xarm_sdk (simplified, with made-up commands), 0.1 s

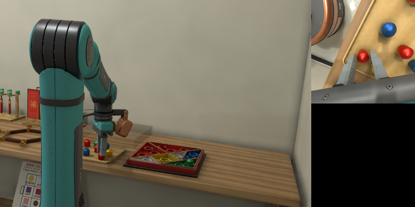R 460 236 36, 0 0 -100, 53 85 0, 31. Camera -536 -620 468, 83 53 -18, 54 -84 7
arm.set_servo_cartesian([460.0, 235.8, 36.1, -179.8, 0.0, 148.0])
arm.set_gripper_position(241)

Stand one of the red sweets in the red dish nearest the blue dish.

arm.set_servo_cartesian([460.3, 235.4, 36.0, -179.9, 0.0, 148.0])
arm.set_gripper_position(218)
